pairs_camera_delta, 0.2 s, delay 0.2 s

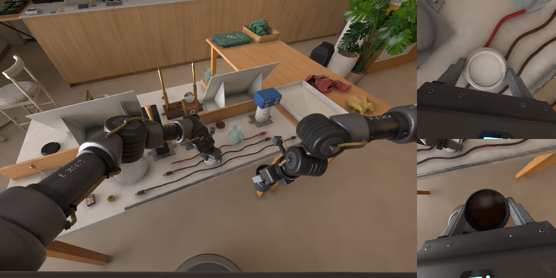R 207 129 625, -16 35 92, 90 -33 28, 79. L 18 86 865, 20 37 91, 84 41 -35, 84. Base. Head 0 50. Camera 734, 0 -64 -77

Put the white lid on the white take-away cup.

R: position x=+0 y=+0 z=-1 grip=-2 | L: position x=-3 y=-35 z=-64 rotation rx=+0.0 ry=+0.0 rz=+0.0 grip=-2 | base forward=+0 left=+0 turn_left=+0.0 | head pan=+0.2 tilt=+0.0
